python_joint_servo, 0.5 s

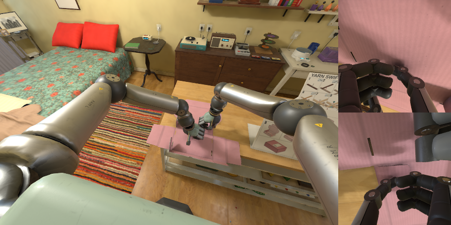R joints 83 8 -113 52 -66 9 49, 629 -102 849, -1 1 -100, 3 100 1, 0, tips 0 0 145, 23 11 108, 0 11 108, -23 11 108. L joints 81 16 -113 87 -42 -15 63, 560 -27 837, 25 -29 -92, 10 96 -27, 0, tips 0 -3 143, 23 -11 108, 0 -12 108, -23 -11 108. Torso joints 803. Base. Head 15 49. Camera 126 20 1528, 63 17 -76, 26 -97 0
right.servo_j([1.446, 0.142, -1.967, 0.916, -1.159, 0.162, 0.862])
right.gripper.move(0.000)
right.move_thumb(0.000, 0.000, 0.145)
right.move_index(0.023, 0.011, 0.108)
right.move_middle(0.000, 0.011, 0.108)
right.move_ring(-0.023, 0.011, 0.108)
left.servo_j([1.409, 0.278, -1.980, 1.515, -0.734, -0.262, 1.099])
left.gripper.move(0.000)
left.move_thumb(0.000, -0.003, 0.143)
left.move_index(0.023, -0.011, 0.108)
left.move_middle(0.000, -0.012, 0.108)
left.move_ring(-0.023, -0.011, 0.108)
torso.move(0.803)
base.move(0.000, 0.000, 0.000)
head.move(0.261, 0.859)

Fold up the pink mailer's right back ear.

right.servo_j([1.442, 0.133, -1.972, 0.893, -1.158, 0.172, 0.851])
right.move_thumb(0.000, 0.000, 0.146)
right.move_middle(0.000, 0.012, 0.108)
left.servo_j([1.398, 0.266, -1.989, 1.494, -0.735, -0.260, 1.094])
left.gripper.move(0.015)
left.move_thumb(0.000, 0.022, 0.153)
left.move_middle(0.000, -0.011, 0.108)
